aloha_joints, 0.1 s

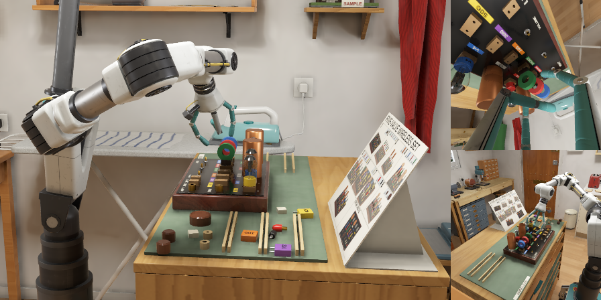R joints 130 35 -102 114 -67 53 146, 454 103 152, 17 51 -84, -39 82 42, 80, tips 0 54 154, 37 21 200, -37 21 200. Torso joints 239. Base. Camera 610 -1575 527, -8 97 -23, 100 9 1
[2.271, 0.604, -1.788, 1.996, -1.164, 0.925, 2.557, 0.45, 0.000, 0.054, 0.154, 0.037, 0.021, 0.200, -0.037, 0.021, 0.200, 0.239, 0.000, 0.000, 0.000]

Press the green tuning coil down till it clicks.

[2.392, 0.388, -1.805, 1.853, -1.066, 1.182, 2.564, 0.45, 0.000, 0.053, 0.154, 0.037, 0.021, 0.200, -0.036, 0.021, 0.200, 0.238, 0.000, 0.000, 0.000]
